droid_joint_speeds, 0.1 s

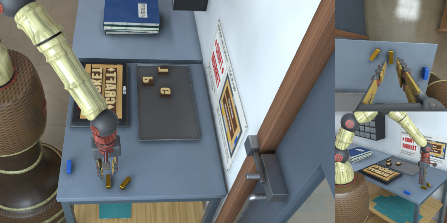R joints 40 24 31 84 0 42 -136, 498 -388 66, 0 0 -100, -99 -11 0, 32. Torso joints 253. Base. Camera 573 -1047 1197, 10 63 -77, 99 -5 9

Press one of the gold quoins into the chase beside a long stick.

[0.04, 0.11, 0.00, -0.08, 0.00, -0.01, 0.01, 0.76, 0.000, 0.000, 0.000, 0.00]
